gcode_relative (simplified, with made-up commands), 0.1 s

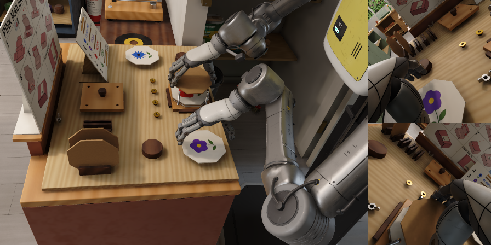R 458 -165 91, 2 -8 -100, 99 12 1, 104, tips 8 -17 129, 25 120 131, 7 119 132, -11 119 128. L 428 50 68, 0 0 -100, -99 -12 0, 104, tips 7 25 126, 25 -128 125, 7 -127 126, -11 -129 122. Base. Camera 581 695 735, -10 -72 -69, -99 2 11

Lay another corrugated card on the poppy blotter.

T1 G91 G1 X0.3 Y0.4 Z-0.3
T1 M100 (thumb) 0.0 -0.1 -1.0
